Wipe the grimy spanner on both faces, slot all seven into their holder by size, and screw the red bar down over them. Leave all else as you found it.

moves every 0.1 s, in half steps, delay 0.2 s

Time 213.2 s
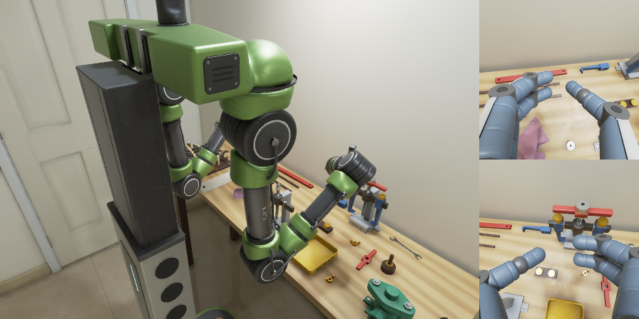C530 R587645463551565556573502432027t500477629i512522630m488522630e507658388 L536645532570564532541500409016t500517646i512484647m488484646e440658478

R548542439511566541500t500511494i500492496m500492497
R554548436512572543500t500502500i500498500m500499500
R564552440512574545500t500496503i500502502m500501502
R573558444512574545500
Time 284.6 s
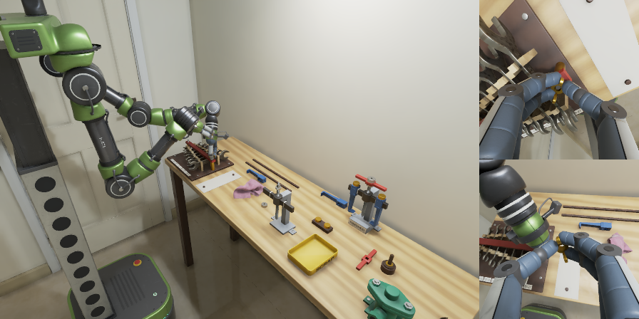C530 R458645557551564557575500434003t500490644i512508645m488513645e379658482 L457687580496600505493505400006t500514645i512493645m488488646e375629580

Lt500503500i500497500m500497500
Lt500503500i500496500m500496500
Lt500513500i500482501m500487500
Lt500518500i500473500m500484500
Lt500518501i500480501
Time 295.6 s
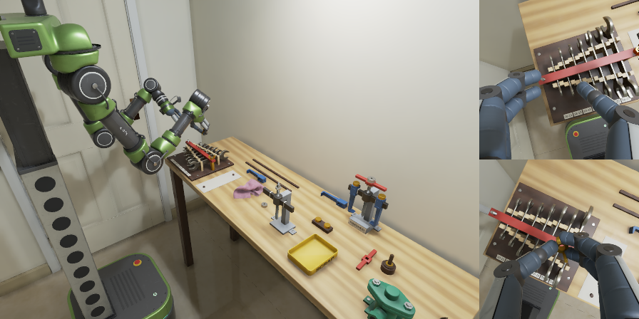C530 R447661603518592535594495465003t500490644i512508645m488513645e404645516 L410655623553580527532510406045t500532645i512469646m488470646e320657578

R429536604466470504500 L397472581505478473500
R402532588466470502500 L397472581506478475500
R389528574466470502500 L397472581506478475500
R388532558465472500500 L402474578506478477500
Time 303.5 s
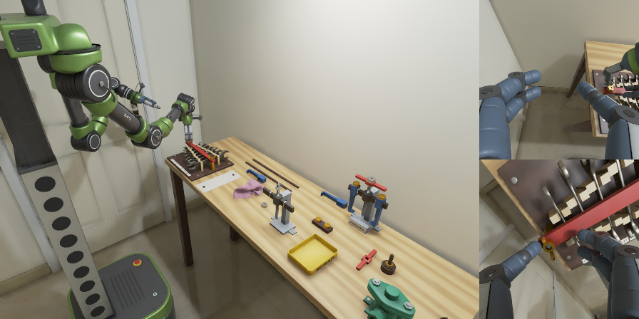C530 R422684628500600492519492402045t500468646i512531647m488530646e395637535 L374645655566558548559500419045t500532645i512469646m488470646e309658570

R502500455t500502499
R484500456
R469498465t500504499
R458498481
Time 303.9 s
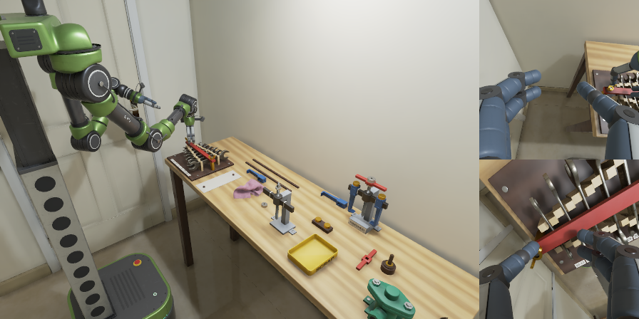C530 R424684623500600492519492402048t500466646i512531647m488530646e394641530 L374645655566558548559500419045t500532645i512469646m488470646e309658570

R454498502
R459500520t500502500
R472500535
R491500542t500498500
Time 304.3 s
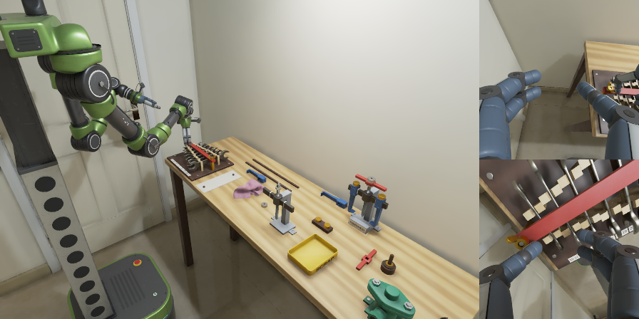C530 R417684621500600492518492402042t500471645i512531647m488530646e391642528 L374645654566558548559500419045t500532645i512469646m488470646e309658570

R510498543
R528498532t500495501
R542498517t500495501
R546498496t500495501
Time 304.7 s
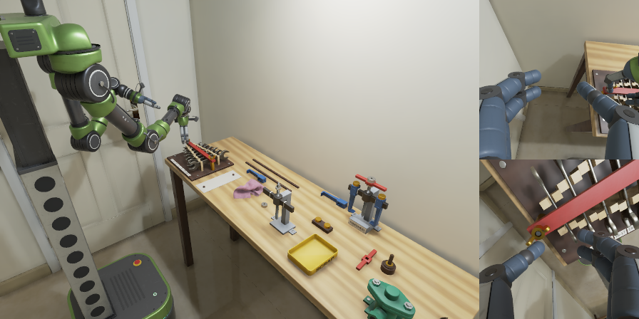C530 R417684627500600492519492402041t500472644i512531647m488530646e393638534 L374645655566558548559500419045t500532645i512469646m488470646e309658570

R541498477
R528500461
R510500454
R490500455t500502500
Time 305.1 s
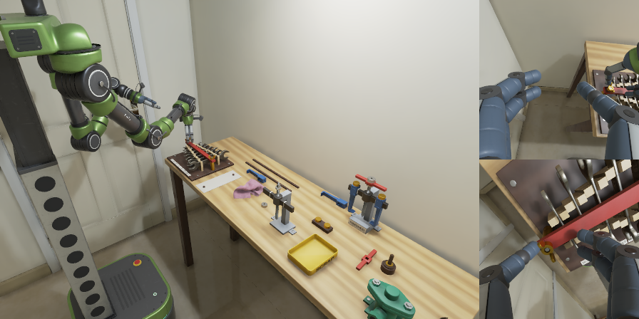C530 R424684627500600492519492402048t500465646i512531647m488530646e395638533 L374645655566558548559500419045t500532645i512469646m488470646e309658570

R473498462t500504500
R461500474t500505500
R450500495
R456498514t500504499
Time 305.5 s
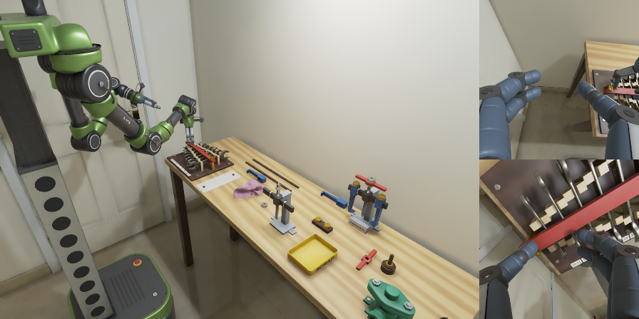C530 R422684620500600492518492402047t500466646i512531647m488530646e393642528 L374645655566558548559500419045t500532645i512469646m488470646e309658570

R465498531
R485498541
R504500544t500497500
R522500535t500496501
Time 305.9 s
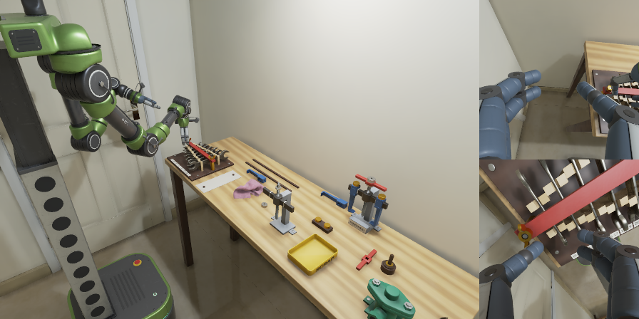C530 R416684624500600492519492402041t500473645i512531647m488530646e391641530 L374645654566558548559500419045t500532645i512469646m488470646e309658570

R538500522t500495501
R545498502t500495501
R544498482t500496501
R533498466
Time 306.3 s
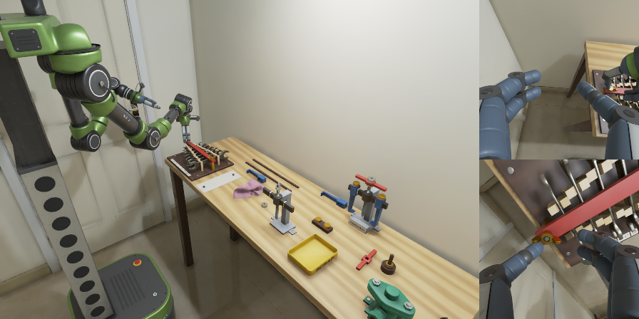C530 R420685629500600492519492402044t500469645i512531647m488530646e394637535 L373645655566558548559500419045t500532645i512469646m488470646e309658570

R516498454
R496498454t500502500
R478500457
R464500470t500505499
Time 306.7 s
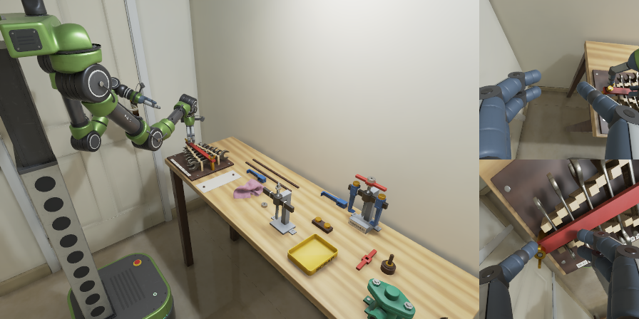C530 R425684624500600492519492402050t500464646i512531647m488530646e395640531 L374645655566558548559500419045t500532645i512469646m488470646e309658570

R453500488t500506499
R455498508
R462498527
R478500538
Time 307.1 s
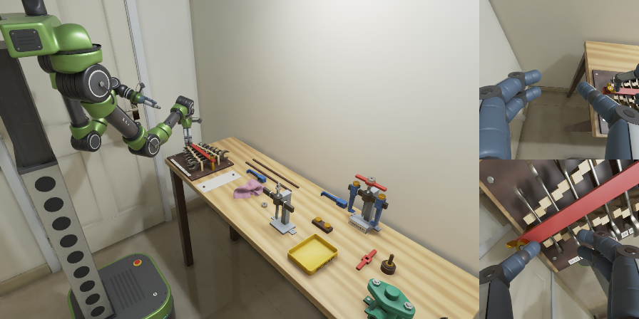C530 R420685620500600492518492402044t500469645i512531647m488530646e392643528 L374645654566558548559500419045t500532645i512469646m488470646e309658570

R497500541t500498500
R512500532t500497500
R524498522t500495500
R526498512t500495501
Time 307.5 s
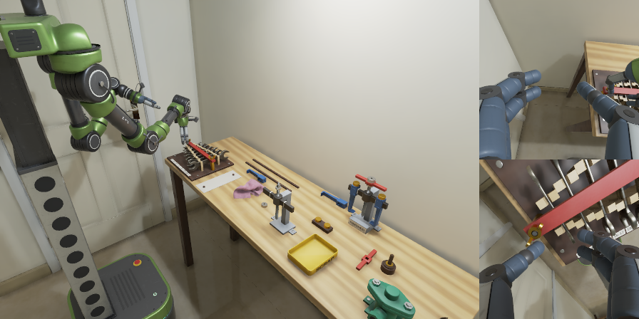C530 R417685627500600492519492402041t500472645i512531647m488530646e392639533 L374645655566558548559500419045t500532645i512469646m488470646e309658570

R525496504t500495501
R522498498
R520498497
R519498495
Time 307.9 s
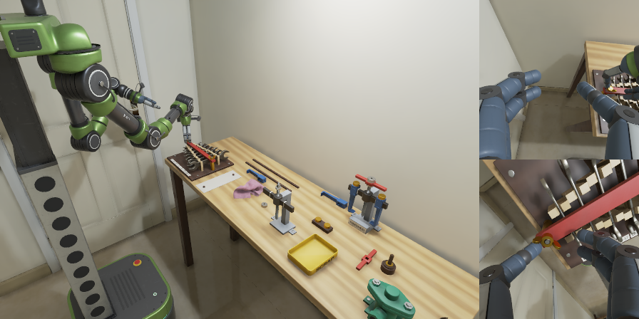C530 R420685628500600492520492402046t500467646i512531647m488530646e394637535 L373645655566558548559500420045t500532645i512469646m488470646e309658570

R519498493
R519498491t500501500
R519498491t500502500
R517498491t500504500
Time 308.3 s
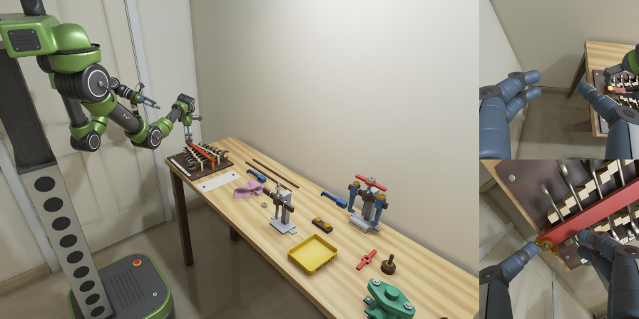C530 R421685628500600492520492402049t500465646i512531647m488530646e395637535 L373645655566558548559500420045t500532645i512469646m488470646e309658570

hold
R515500493t500507499
Rt500508499
Rt500509499
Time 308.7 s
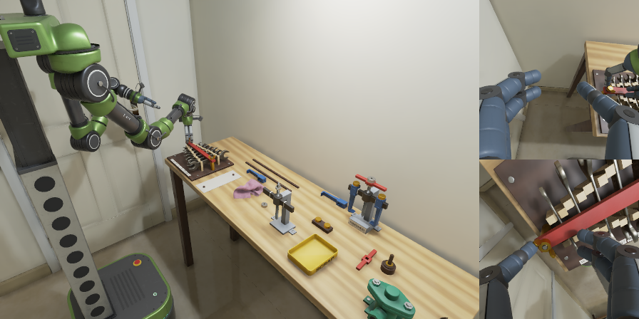C530 R421684628500600492521492402050t500463646i512531647m488530646e395637534 L373645655566558548559500420045t500532645i512469646m488470646e309658570

Rt500509498
Rt500510498
R508500497t500511498
R502498502t500511498
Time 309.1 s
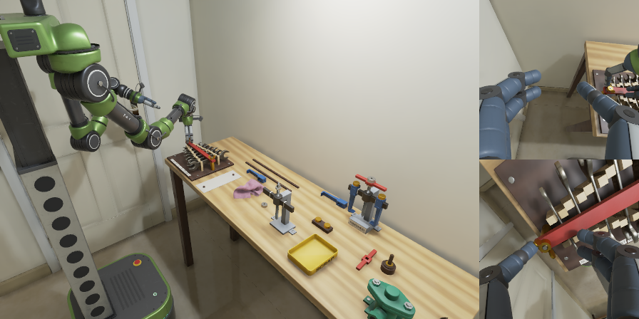C530 R422685628499600492521492402049t500464646i512531647m488530646e395637534 L373645655566558548559500419045t500532645i512469646m488470646e309658570

R494496503t500512498
R489490504
R490474502
R493450497
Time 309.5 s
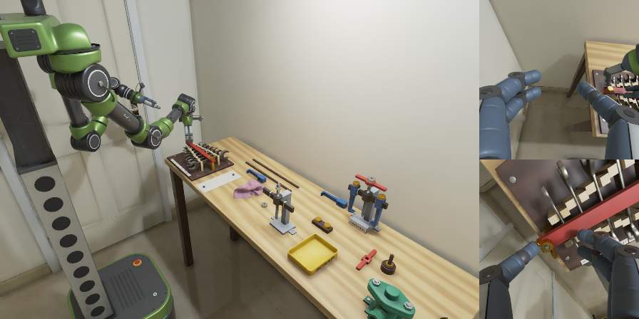C530 R421685629500600492520492402044t500469645i512531647m488530646e394637535 L374645655566558548559500419045t500532645i512469646m488470646e309658570

R498424488501500496500
R504406477505496493500t500496501
R520408450510488486500t500493502
R537420422517480479500
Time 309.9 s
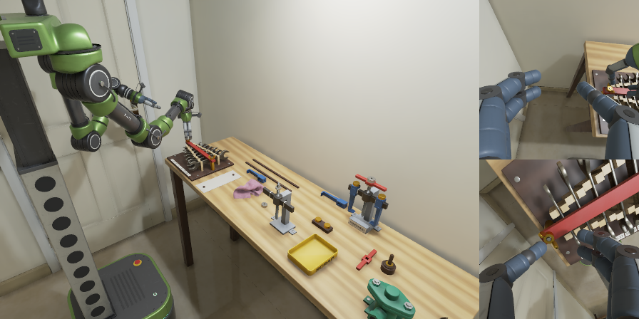C530 R420674628502600493520493402038t500475644i512531647m488530646e394637535 L374645654566558548559500419045t500532645i512469646m488470646e309658570

R549440398519474472500t500496501
R555452387523472468500t500498500
R558460380522470466500
R558464380522470466500
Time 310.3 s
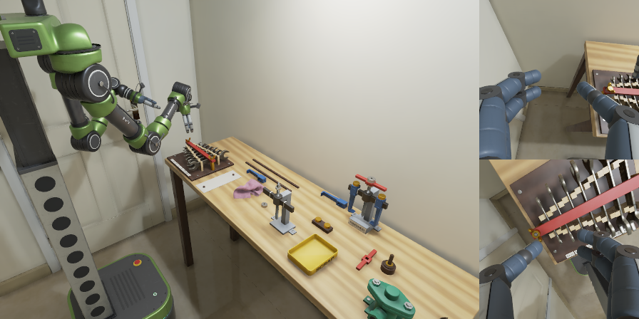C530 R426663616514599503530499405044t500469646i512531647m488530646e393645523 L374645655566558548559500419045t500532645i512469646m488470646e309658570

R558466382522470466500
R558466382523472468500
R558466382523472468500
R560466382522472466500
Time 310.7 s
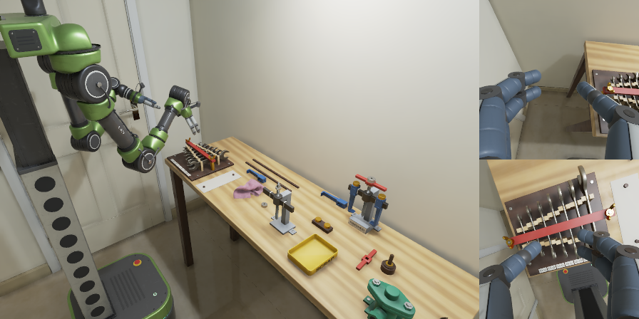C530 R436657597532593521547504412045t500468645i512531647m488530646e390653505 L374645654566558548559500419045t500532645i512469646m488470646e309658570

R560466382522470466500
R559466384522470466500
R555468389523472468500
R553470397521476470500
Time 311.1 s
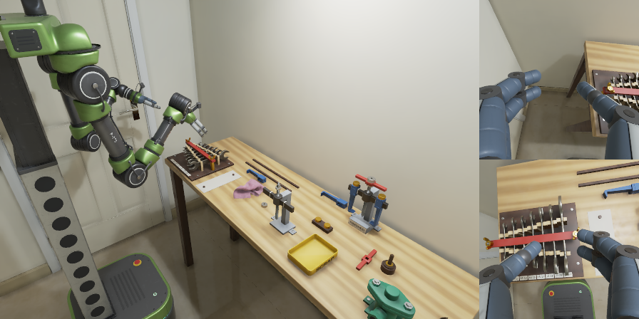C530 R447651577544581539562505422045t500468645i512531647m488530646e384657489 L374645654566558548559500419045t500532645i512469646m488470646e309658570

R543476413516480475500
R533480433513484479500
R519488460
R509494480503496493500
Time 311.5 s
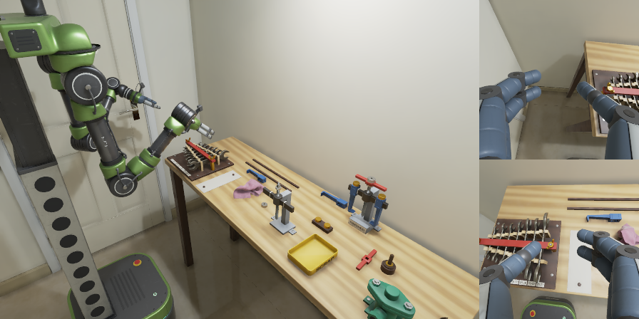C530 R456645560550566556574501433045t500468645i512531647m488530646e379658482 L374645654566558548559500419045t500532645i512469646m488470646e309658570

hold
hold
hold
hold
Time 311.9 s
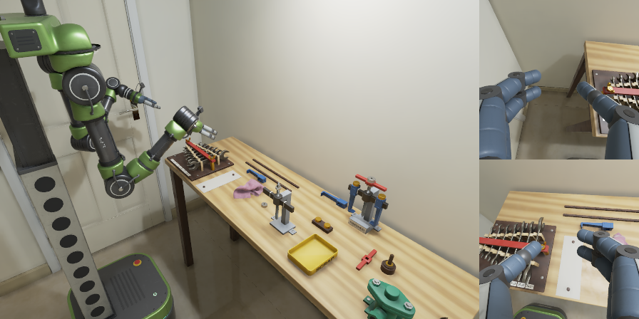C530 R458645557550564558575500434045t500468645i512531647m488530646e379658482 L374645654566558548559500419045t500532645i512469646m488470646e309658570

hold
hold
R498500500
hold
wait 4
